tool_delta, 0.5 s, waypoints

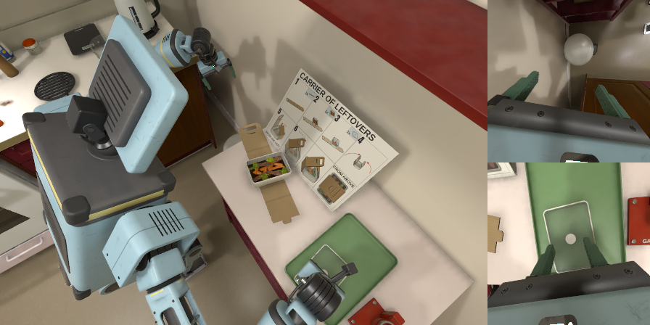R 198 802 66, 30 91 27, 68 0 -74, 55. L -129 775 844, 24 97 8, -92 25 -29, 110. Base. Camera 868, -3 87 49, 100 4 0

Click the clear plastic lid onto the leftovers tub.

R501503537500500501500
